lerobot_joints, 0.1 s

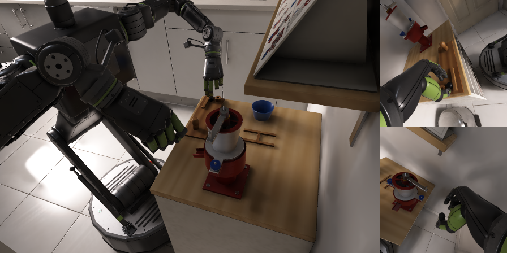R joints 95 43 -65 99 -99 84 -138, 520 -135 322, -5 16 -99, 96 29 0, 14, tips 18 26 107, 17 68 108, 6 43 74, -10 40 66, -21 39 60. L joints 96 107 -114 126 107 -48 -52, 281 350 56, 1 -1 -100, -53 85 -1, 27, tips 15 -26 124, 24 -68 125, 7 -68 125, -10 -40 66, -21 -39 60. Torso joints 335. Base. Camera 817 -362 686, -51 53 -68, 78 61 -10
{"right_j1.pos": 95.2, "right_j2.pos": 43.1, "right_j3.pos": -64.8, "right_j4.pos": 98.7, "right_j5.pos": -98.6, "right_j6.pos": 83.5, "right_j7.pos": -138.2, "right_grip.pos": 15, "right_thumb_x.pos": 17.6, "right_thumb_y.pos": 26.4, "right_thumb_z.pos": 106.8, "right_index_x.pos": 17.1, "right_index_y.pos": 68.1, "right_index_z.pos": 107.7, "right_middle_x.pos": 6.2, "right_middle_y.pos": 43.3, "right_middle_z.pos": 73.9, "right_ring_x.pos": -9.6, "right_ring_y.pos": 40.4, "right_ring_z.pos": 66.1, "right_little_x.pos": -21.3, "right_little_y.pos": 38.9, "right_little_z.pos": 59.6, "left_j1.pos": 95.5, "left_j2.pos": 107.2, "left_j3.pos": -114.4, "left_j4.pos": 125.8, "left_j5.pos": 106.8, "left_j6.pos": -48.1, "left_j7.pos": -52.2, "left_grip.pos": 28, "left_thumb_x.pos": 15.3, "left_thumb_y.pos": -25.8, "left_thumb_z.pos": 124.1, "left_index_x.pos": 23.7, "left_index_y.pos": -67.5, "left_index_z.pos": 125.2, "left_middle_x.pos": 6.5, "left_middle_y.pos": -68.0, "left_middle_z.pos": 125.1, "left_ring_x.pos": -9.7, "left_ring_y.pos": -40.0, "left_ring_z.pos": 65.9, "left_little_x.pos": -21.3, "left_little_y.pos": -39.2, "left_little_z.pos": 59.8, "t1.pos": 335.2, "forward.pos": 0.0, "left.pos": 0.0, "turn_left.pos": 0.0}

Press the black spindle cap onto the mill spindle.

{"right_j1.pos": 95.2, "right_j2.pos": 43.1, "right_j3.pos": -64.8, "right_j4.pos": 98.7, "right_j5.pos": -98.6, "right_j6.pos": 83.5, "right_j7.pos": -138.2, "right_grip.pos": 15, "right_thumb_x.pos": 17.6, "right_thumb_y.pos": 25.6, "right_thumb_z.pos": 106.7, "right_index_x.pos": 17.1, "right_index_y.pos": 68.8, "right_index_z.pos": 107.8, "right_middle_x.pos": 6.2, "right_middle_y.pos": 43.6, "right_middle_z.pos": 73.3, "right_ring_x.pos": -9.6, "right_ring_y.pos": 40.5, "right_ring_z.pos": 65.9, "right_little_x.pos": -20.8, "right_little_y.pos": 38.7, "right_little_z.pos": 59.4, "left_j1.pos": 95.3, "left_j2.pos": 106.6, "left_j3.pos": -115.0, "left_j4.pos": 125.3, "left_j5.pos": 106.7, "left_j6.pos": -47.3, "left_j7.pos": -52.4, "left_grip.pos": 28, "left_thumb_x.pos": 14.8, "left_thumb_y.pos": -25.7, "left_thumb_z.pos": 124.3, "left_index_x.pos": 23.7, "left_index_y.pos": -67.7, "left_index_z.pos": 125.3, "left_middle_x.pos": 6.5, "left_middle_y.pos": -68.2, "left_middle_z.pos": 125.2, "left_ring_x.pos": -9.8, "left_ring_y.pos": -40.5, "left_ring_z.pos": 66.0, "left_little_x.pos": -21.0, "left_little_y.pos": -38.5, "left_little_z.pos": 59.4, "t1.pos": 335.2, "forward.pos": 0.0, "left.pos": 0.0, "turn_left.pos": 0.0}
